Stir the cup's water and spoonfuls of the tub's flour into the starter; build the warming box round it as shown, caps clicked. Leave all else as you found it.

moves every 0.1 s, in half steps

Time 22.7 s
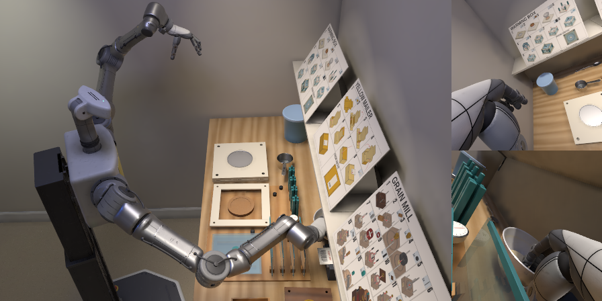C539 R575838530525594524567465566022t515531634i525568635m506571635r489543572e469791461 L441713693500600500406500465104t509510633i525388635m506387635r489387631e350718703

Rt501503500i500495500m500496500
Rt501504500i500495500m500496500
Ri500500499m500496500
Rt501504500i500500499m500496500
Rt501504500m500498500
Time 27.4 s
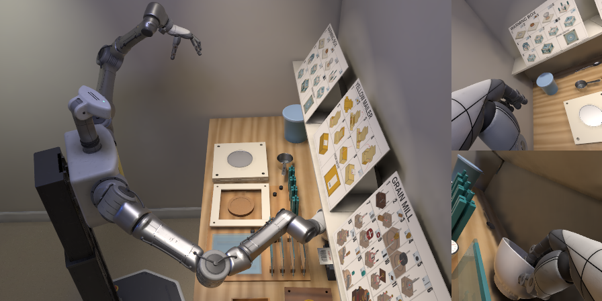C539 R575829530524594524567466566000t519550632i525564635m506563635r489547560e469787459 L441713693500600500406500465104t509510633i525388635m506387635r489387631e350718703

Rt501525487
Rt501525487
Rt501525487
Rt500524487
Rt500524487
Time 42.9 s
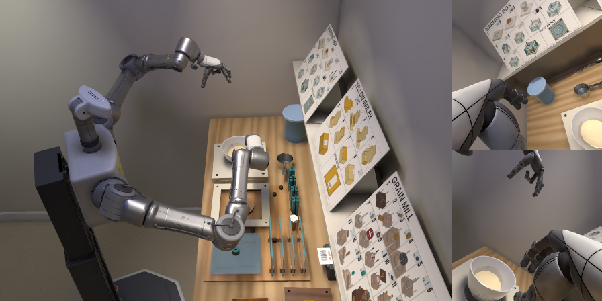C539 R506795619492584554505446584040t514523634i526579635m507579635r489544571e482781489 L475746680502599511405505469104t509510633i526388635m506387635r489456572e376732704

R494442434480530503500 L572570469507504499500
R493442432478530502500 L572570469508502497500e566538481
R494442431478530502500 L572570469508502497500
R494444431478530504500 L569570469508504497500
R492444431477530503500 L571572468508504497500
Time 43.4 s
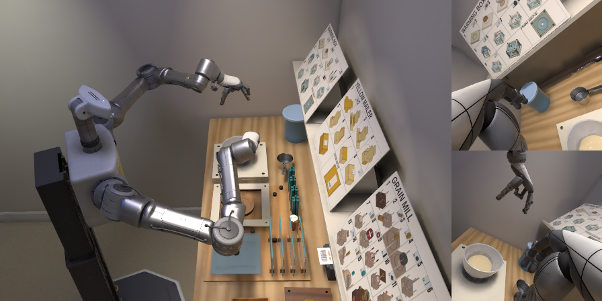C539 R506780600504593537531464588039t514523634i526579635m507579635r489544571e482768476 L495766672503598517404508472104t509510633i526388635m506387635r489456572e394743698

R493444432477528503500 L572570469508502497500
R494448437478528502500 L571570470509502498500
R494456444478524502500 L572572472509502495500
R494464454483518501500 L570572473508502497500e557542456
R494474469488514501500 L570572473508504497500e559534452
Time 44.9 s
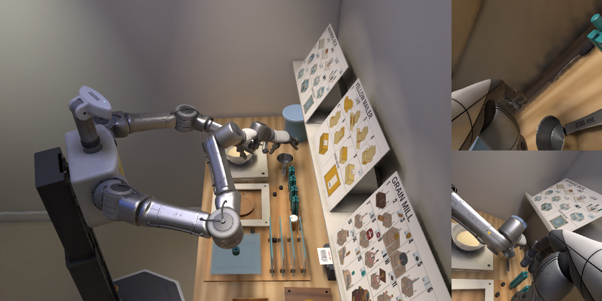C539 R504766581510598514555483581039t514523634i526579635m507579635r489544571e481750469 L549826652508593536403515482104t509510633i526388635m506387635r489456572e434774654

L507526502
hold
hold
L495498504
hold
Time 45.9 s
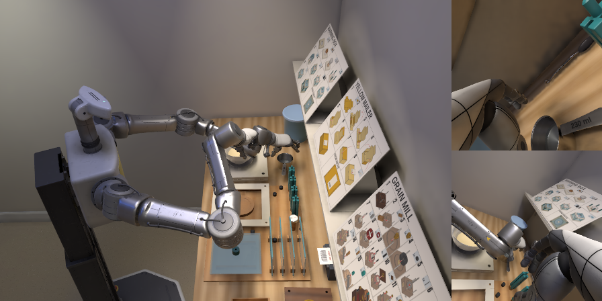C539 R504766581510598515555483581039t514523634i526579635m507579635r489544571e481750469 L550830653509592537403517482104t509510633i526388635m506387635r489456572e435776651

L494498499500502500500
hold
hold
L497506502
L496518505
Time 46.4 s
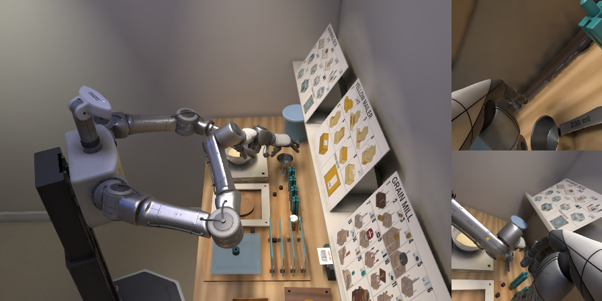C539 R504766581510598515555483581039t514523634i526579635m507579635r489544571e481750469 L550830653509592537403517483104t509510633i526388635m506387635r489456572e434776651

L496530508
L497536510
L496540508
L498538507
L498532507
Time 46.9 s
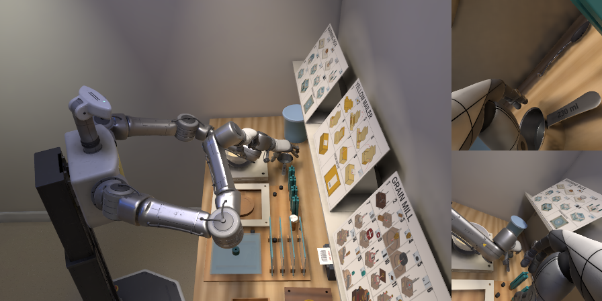C539 R504766581510598514555483581039t514523634i526579635m507579635r489544571e481750469 L551841655509592537403516483104t509510633i526388635m506387635r489456572e434782647

L496524505
L495514504
hold
hold
Lt500498501i500501500
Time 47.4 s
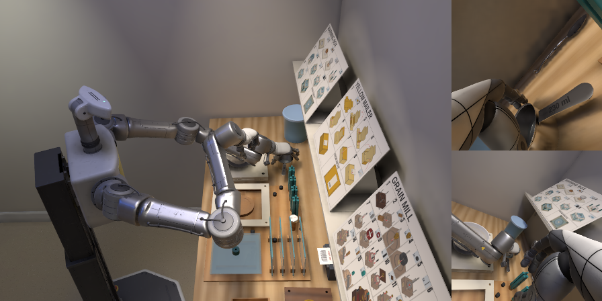C539 R504766581510598515555483581039t514523634i526579635m507579635r489544571e481750469 L551845655509592537403517483104t509510633i526388635m506387635r489456572e435784645

Lt501494501i500504501m500504500
Lt501491501i500508501m500507500
Lt502490500i500510500m500510500
Lt501493500i500511500m500511500
Lt499508498i500509499m500511500
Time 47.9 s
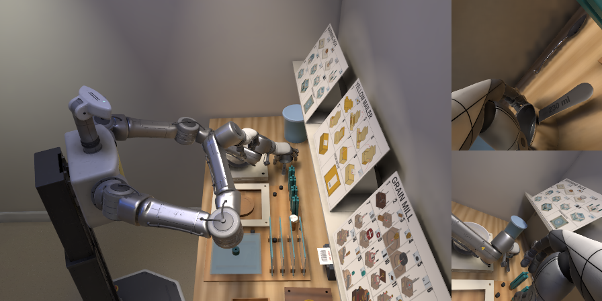C539 R504766581509598515555483581039t514523634i526579635m507579635r489544571e481750469 L551844655509592537403517483083t510498635i526400636m506398635r489456572e435784645

Li500509500m500511500
Lt499506500i500499500m500502500
Lt501486501i500500501m500501500r500500499
Lt502474501i499504500m500504499r500500497
Lt502466500i499513500m500511499r500500497
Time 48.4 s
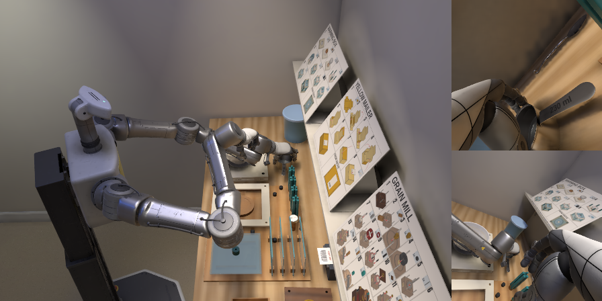C539 R504766581509598515555483581039t514523634i526579635m507579635r489544571e481750469 L551844655509592537403517483080t510500635i526404636m506405635r489456571e435784645

Lt500474498r500500497
Lt501474497i499515499m500515498r500500497
Lt500475497r500500497
Lt500475497i499515499r500500497
Lt500474497r500500497
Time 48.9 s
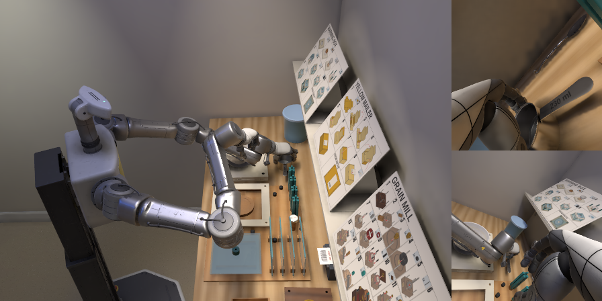C539 R504766581509598515555483581039t514523634i526579635m507579635r489544571e481750469 L551845655509592537403517483069t511493635i526408636m506407635r489456566e435784645

Lt500473497i499513499r500499497
Lt500473497r500499497
Lt500473497
Lt500473497r500499498
L493496501t500473497
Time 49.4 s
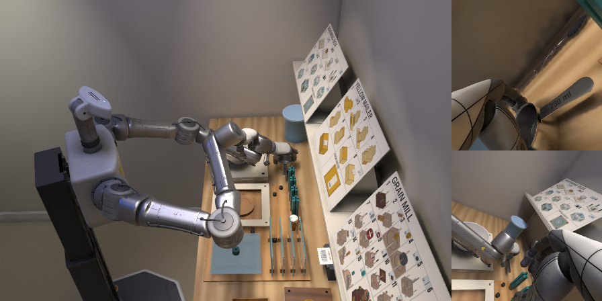C539 R504766581509598515555483581039t514523634i526579635m507579635r489544571e481750469 L551845655509592537403517483069t511493634i526408636m507407635r489455562e435784645

Lt500473497r500499499
Lt500473497r499499499
Lt500473497
Lt500473497
L494492499t500473497
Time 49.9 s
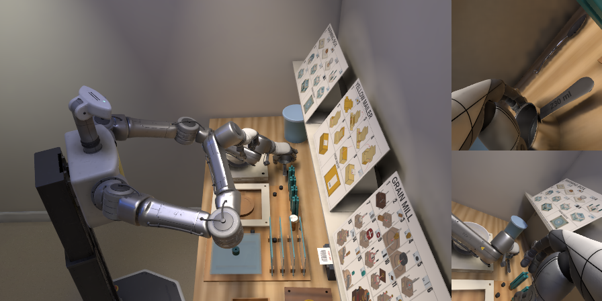C539 R504766581509598515555483581039t514523634i526579635m507579635r489544571e481750469 L551845655509592537403517483069t511493634i526408636m507407635r489454560e434784645

L494476499t500473497
L496460501t500473497
L490446500t500473498e502470522
R496498501 L482440496t500473498e496466534
L465434491t500473497
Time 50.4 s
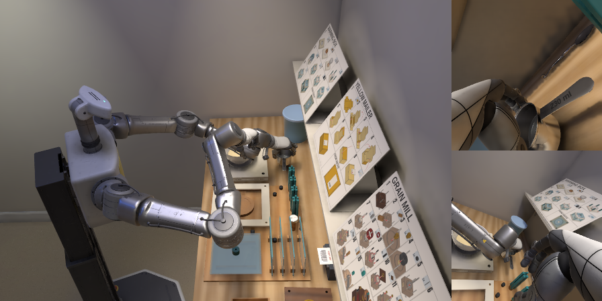C539 R504766581509598515555483581039t514523634i526579635m507579635r489544571e481750469 L549834655510592537403517483069t511493634i526408636m507407635r488454560e433778653

L450432488t500473497
L438436485t500473497
L430442481t500473497
L426446479t500473498e472476549
L426450479t500473498
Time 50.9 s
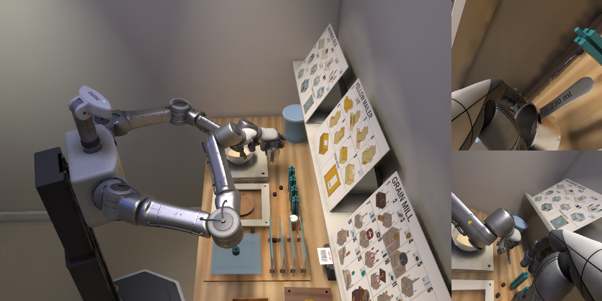C539 R504766582509598515555483581039t514523634i526579635m507579635r489544571e481750469 L535819651511592537403518483069t511493634i526408636m507407635r488454560e424772670

L423456479t500473497
L418464480t500473497
L412476482t500472497e467494536
L412486482t500473498e467496533
L417492484t500473497e469500529
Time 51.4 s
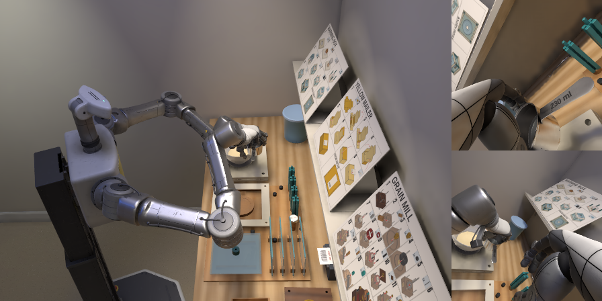C539 R504766582509598515555483581039t514523634i526579635m507579635r489544571e481750469 L511809645511592537403518483069t511493634i526408636m507408635r488454560e414770682

L426498487t500473497e473504524
L444500490t500473497e481504515
L464500493t500473497e491502507
L482500496t500473497
Lt500473497
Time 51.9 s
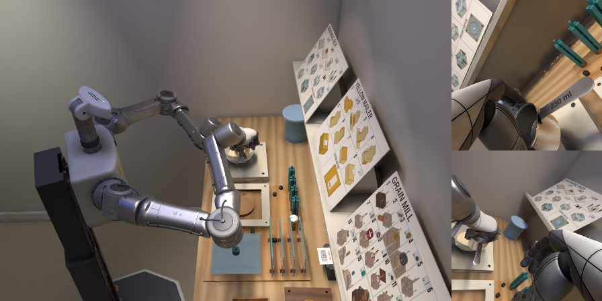C539 R504766582509598514555483581039t514523634i526579635m507579635r489544571e482750469 L499809643510592537403517483069t511493634i526408636m507408635r488454560e409770686

L497498500t500473497
Lt500473497
Lt500473497
Lt500473497
L499498498t500473497
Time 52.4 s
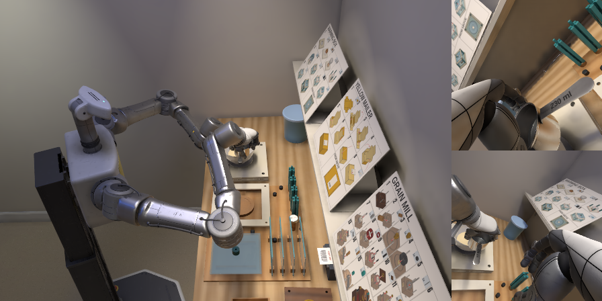C539 R504766582510598514555483581039t514523634i526579635m507579635r489544571e482750469 L499809643509592537403517483069t511493634i526408636m507408635r488454560e409770686

Lt500473497
Lt499473497
Lt499473497
Lt499473497
Lt499473497
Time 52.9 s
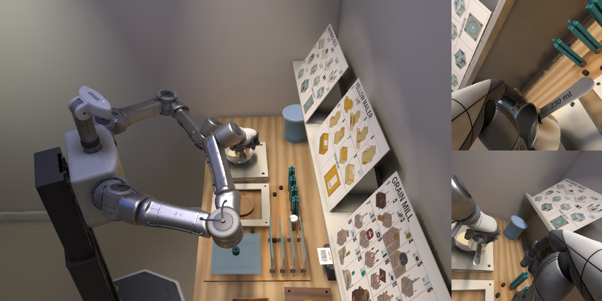C539 R504766582510598514555483581039t514523634i526579635m507579635r489544571e482750469 L499809643509592537403517483069t511493634i526408636m507408635r488454560e409770686

L498498501496500498500t499473497
L497496502490502497500t499473497
L496496505482504496500t499473497
L498496507475504494500t499472497
L496496508470504491500t499472497
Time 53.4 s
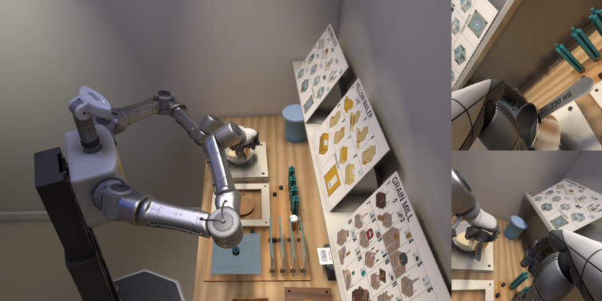C539 R504766582509598515555483581039t514523634i526579635m507579635r489544571e482750469 L499809643512596525403517483069t511493634i526408636m507408635r488454560e404772690

L496496508467504490500t499473497
L496496511465504491500t499473497
L497496510465504491500t499473497
L497498510466504489500t499472497e456514519
L499498511466504489500t499472497
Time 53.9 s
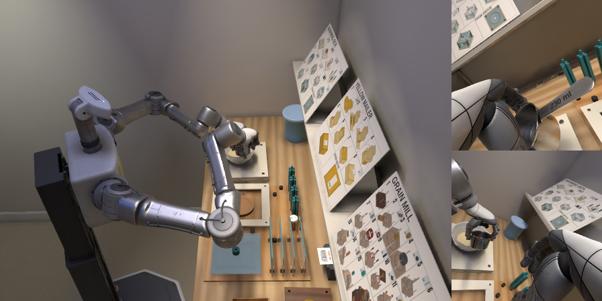C539 R504766582509598515555483581039t514523634i526579635m507579635r489544571e481750469 L499809645521598493404519481069t511493634i526408636m507408635r488454560e392776696

L497498510467504490500t499472497
L496498511471504492500t499473497m500513497
L496500508475502494500t499473497
L496502508477500493500t499472497
L496502508477500493500t499472498
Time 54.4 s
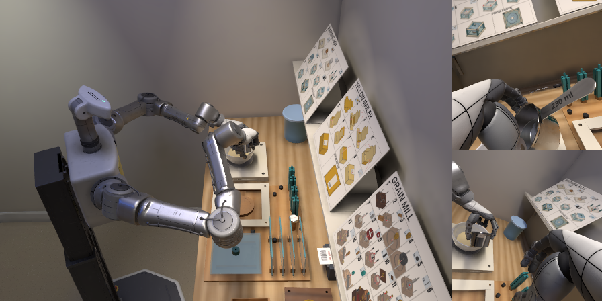C539 R504766582509598514555483581039t514523634i526579635m507579635r489544571e481750469 L499809646527591468405521478069t511493634i526408635m507408634r488454560e382780699

L495504509478500494500t499472497
L495504509478500494500t499472497
L495504506478500494500t499472497
L496502508478500494500t499472497
L496504508478500494500t499472497
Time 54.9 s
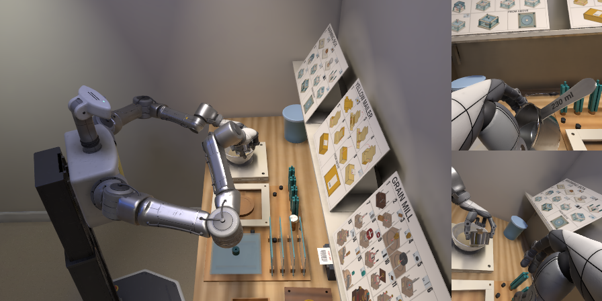C539 R504766582510598514555483581039t514523634i526579635m507579635r489544571e482750469 L499810648531580449406520474069t511494634i526408635m507408634r488454560e376784700

L496502508477498493500t499472497
L496502508478498494500t499472497
L495504509478500494500t499472497
L495502509478500494500t499472497
L495504509479500496500t499472497
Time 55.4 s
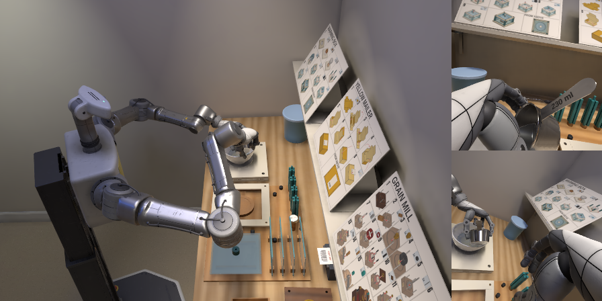C539 R504766582510598514555483581039t514523634i526579635m507579635r489544571e482750469 L498811650535566434407519469069t511494634i526408635m507408634r488454560e371788700

L496502508481500495500t499472497
L496502508481500495500t499472497
L495504506478500494500t499472497
L493504508478500494500t499472497
L495502509481500495500t499472497
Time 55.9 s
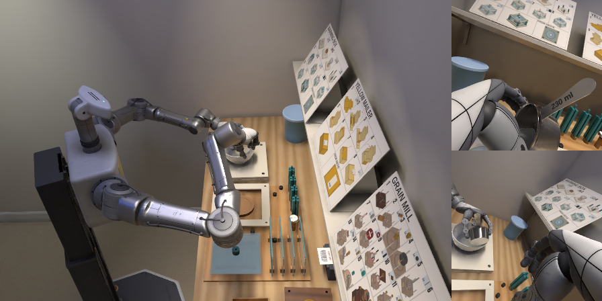C539 R504766582510598514555483581039t514523634i526579635m507579635r489544571e482750469 L498812652538549422408517466069t511494634i526408635m507408634r488454560e368787701

L496502508479500496500t499472497e516438518
L496504508476500496500t499472497e532406521
L494502515475498494500t499472497e537412515
L492500516475498494500t499472497
L493502513475500494500t499472497
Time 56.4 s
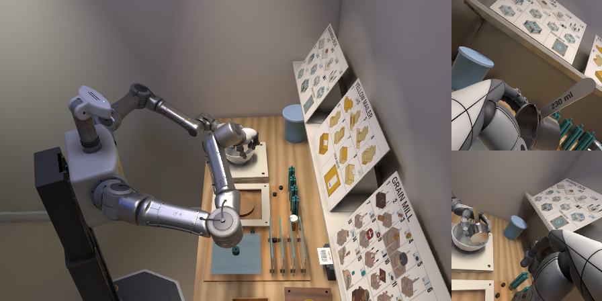C539 R504766582510598514555483581039t514523634i526579635m507579635r489544571e482750469 L497812656541529413409513462069t511494634i526408635m507408634r488454560e373770704

L495502509475502494500t499472497
L495504509475502494500t499472497
L495504509475500494500t499472497
L495502506479500496500t499472497
L495500504485500497500t499472497
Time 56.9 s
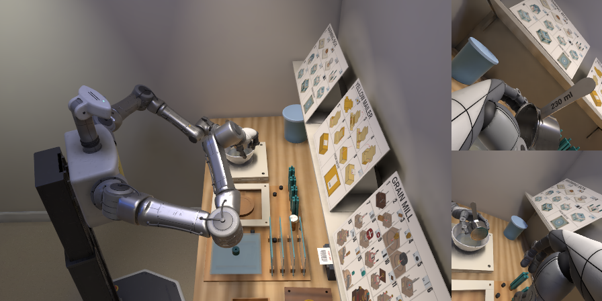C539 R504766582510598514555483581039t514523634i526579635m507579635r489544571e482750469 L496813659541507409409509460069t511494634i526408635m507408634r488454560e376773703

L497500500490500497500t499472497
Lt499472497
Lt499472497
Lt499472497
Lt498472497
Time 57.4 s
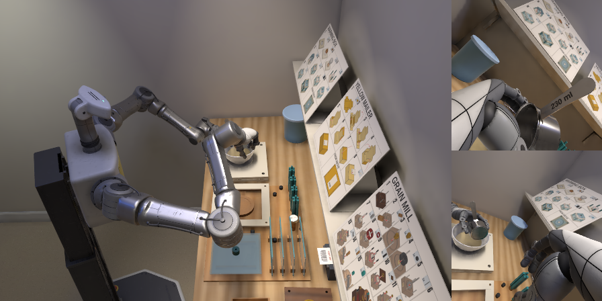C539 R504766582510598514555483581039t514523634i526579635m507579635r489544571e482750469 L496813660541502409409508459069t511494634i526408635m507408634r488454560e376774703

Lt498472497
Lt498472497
Lt498472497
Lt498472497
Lt498472497
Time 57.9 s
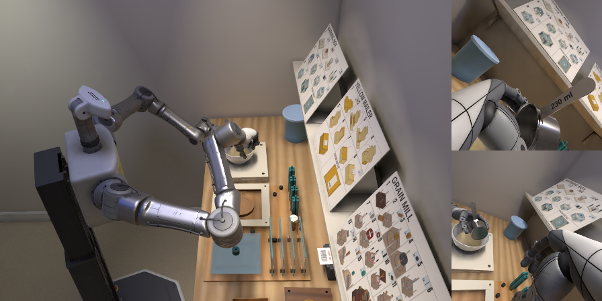C539 R504766582510598514555483581039t514523634i526579635m507579635r489544571e482750469 L496813660541502409409508459069t511494634i526408635m507408634r488454560e376774703

Lt498472497
Lt498472497
Lt498472497
L500496497t498472497
Lt498472497
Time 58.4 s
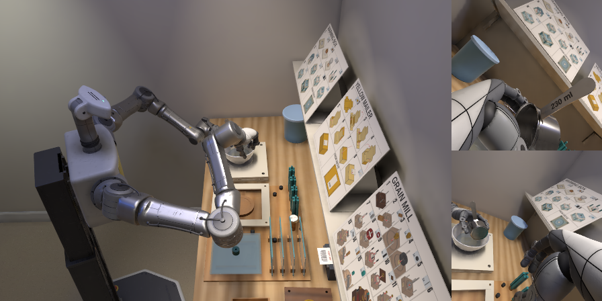C539 R504766582510598514555483581039t514523634i526579635m507579635r489544571e482750469 L496813660541502409409508459069t511494634i526408635m507408634r488454560e376774703

Lt498472497
Lt498472497
Lt498472497
L498498497502500499500t498472497
L498496494508500501500t498472497
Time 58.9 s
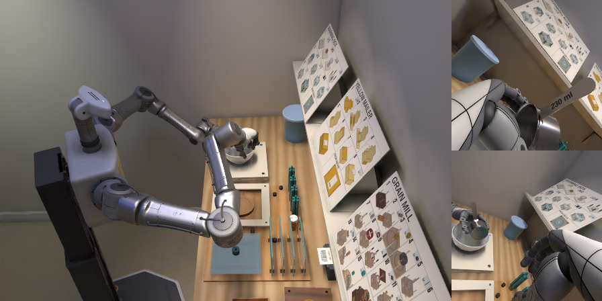C539 R504766582510598514555483581039t514523634i526579635m507579635r489544571e482750469 L496813659541502409409509459069t511494634i526408635m507408634r488454560e376774703

L500494490515500503500t498472497
L502492486522500506500t498472497
L501492482528500506500t498472497
L502490480533498507500t498472497e496480505
L504490479535498509500t498472497e492494503
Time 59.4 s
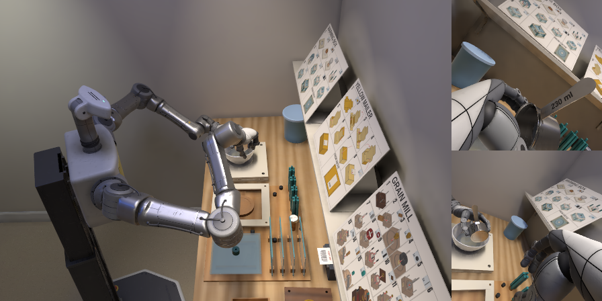C539 R504766582510599514555483581039t514523634i526579635m507579635r489544571e482750469 L497813656541524412409513461069t511494634i526408635m507408634r488454560e374770704

L503490475532502508500t498472497e485534497
L500492477529504508500t498472497e472588484
L498492484528500506500t498472497e479598476
L499490486531498507500t498472497e494566479
L504486482533498507500t498472497
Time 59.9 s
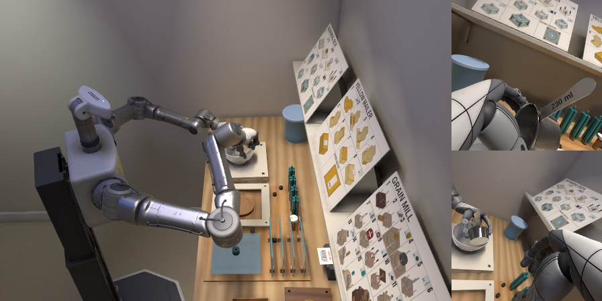C539 R504766582509599514555483581039t514523634i526579635m507579635r489544571e481750469 L498812652537552423407517466069t511494634i526408635m507408634r488454560e368787701

L506488478536500507500t498472497
L504488479536500507500t498472497
L501488479536500507500t498472497
L501488482537500509500t498472497
L502488483537500509500t498472497
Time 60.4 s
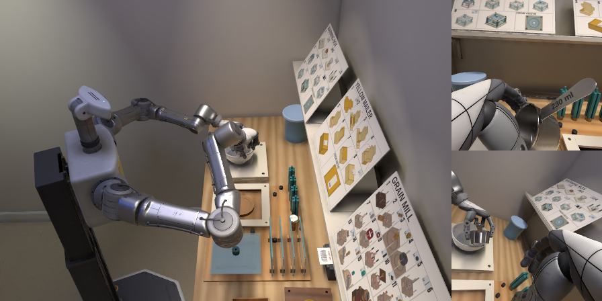C539 R504766582510599514555483581039t514523634i526579635m507579635r489544571e482750469 L499811648533577446406520472069t511494634i526408635m507408634r488454560e375787699

L504486482537500509500t498472497
L502490480537500509500t498472497
L508488478537502509500t498472497
L529482472536502510500t498472497
L555484470536500510500t498472497
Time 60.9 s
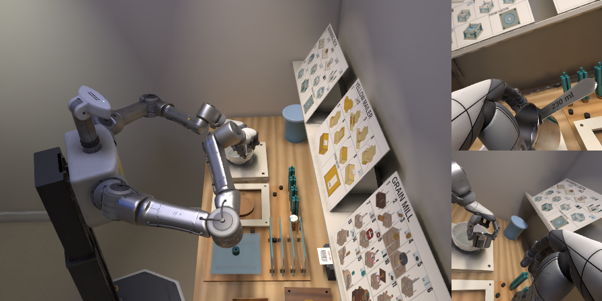C539 R504766582510599514555483581039t514523634i526579635m507579635r489544571e482750469 L501809645526593473404521479069t511494634i526408635m507408634r488454560e388780696

L582500485535500509500t498472497e606470451
L596518503531500507500t498472497e597478445
L598532518528500506500t498472497
L594542526526500505500t498472497
L591546528528500504500t498472497
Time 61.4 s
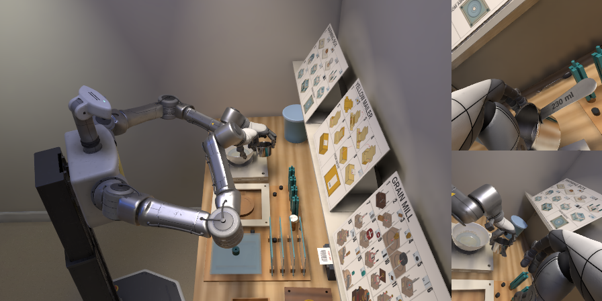C539 R504766582510599514555483581039t514523634i526579635m507579635r489544571e482750469 L527815647517598503403518486069t511494634i526408635m507408634r488454560e413775682

L588550528528500504500t498472497
L586556529528500504500t498472497
L576562527527500502500t498472497e568510404
L556566520524500502500t498472497
L537564515520500500500t498472497
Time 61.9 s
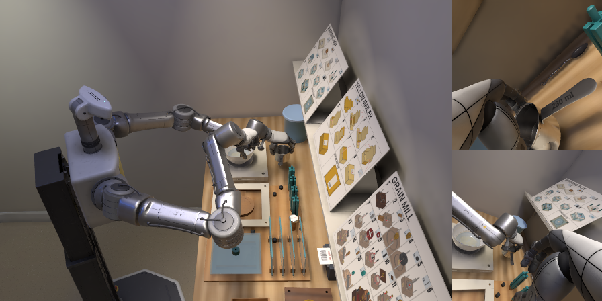C539 R504767581510598514555483581039t514523634i526579635m507579635r489544571e482750469 L548829654512596526402515490069t511494634i526408635m507408634r488454560e431777658

L516558508512500499500t498472497
L502548503506500498500t498472497
L497536502t498472497
L496526501t498472497
L496512501t498472497
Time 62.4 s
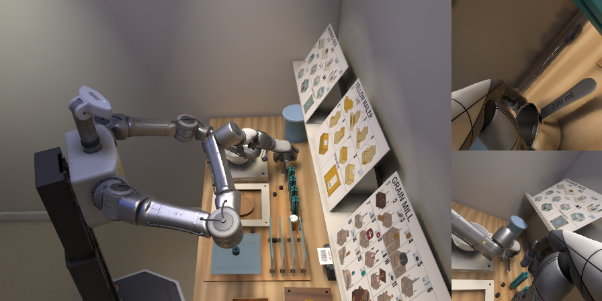C539 R504766581510598514555483581039t514523634i526579635m507579635r489544571e481750469 L552843656512594533402516491069t511494634i526408635m507408634r488454560e434783648

Lt498480499i499508500m500509499
L494498499t499494500i500502500m500503500
Lt500501500i500499500m500499500
hold
Li500499500m500499500
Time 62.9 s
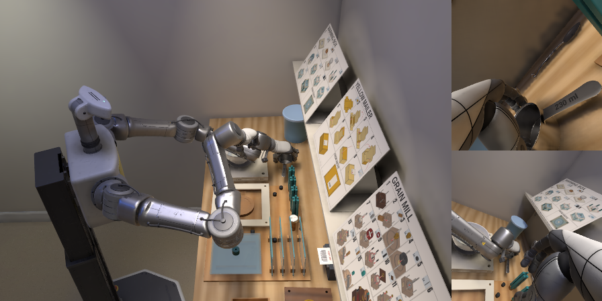C539 R504766581510598515555483581039t514523634i526579635m507579635r489544571e481750469 L552844656512594533402516491073t511496634i526407635m507407635r488454560e433783648

Lt500501500i500499500m500499500
Lt500503500i500497500m500497500
Lt499507500i500491500m500492500r500501504
Lt499509500i500489500m500489501r501503507
Lt498510499i499491500m500488500r501502508
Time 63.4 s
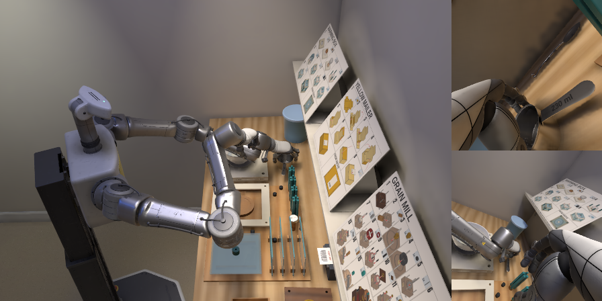C539 R504766581509598515555483581039t514523634i526579635m507579635r489544571e481750469 L552844656512594533402516491088t510502634i526398636m507399635r489455564e433783648

Lt499508499i499490499m500489500r500501506
Li499495500r500500504
Li500497500m500496500r500500503
Li500498500
hold
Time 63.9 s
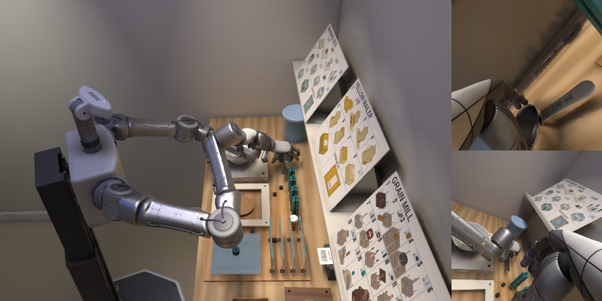C539 R504766581509598515555483581039t514523634i526579635m507579635r489544571e481750469 L552844656512594533402516491104t509510633i525389635m507388635r489456571e433783648

hold
hold
hold
hold
hold
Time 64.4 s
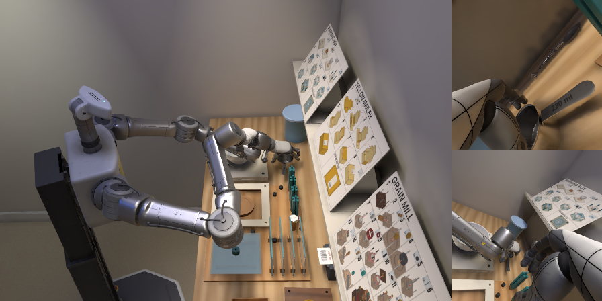C539 R504766581510598515555483581039t514523634i526579635m507579635r489544571e481750469 L552844656512594533402516491104t509510633i525387635m507388635r489456571e433783648

L493498501
L491498502
hold
hold
L496494501
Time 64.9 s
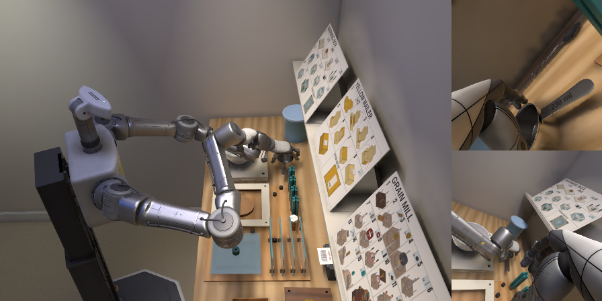C539 R504766581510598515555483581039t514523634i526579635m507579635r489544571e481750469 L551844656512594533402516491104t509510633i525387635m507388635r489456571e433784649

L493480498
L494462495
L491442492
L489426489e501460524
L475418491496504501500
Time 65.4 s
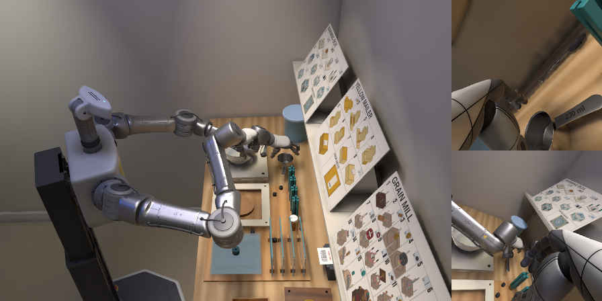C539 R504766581509598515555483581039t514523634i526579635m507579635r489544571e481750469 L551835655513593533402516491104t509510633i525387635m507388635r489456571e432778655

L458418495491510502500
L432428504488514501500
L413440512487514503500
L403450515487514503500e430474590
L401456513487514503500e423472583
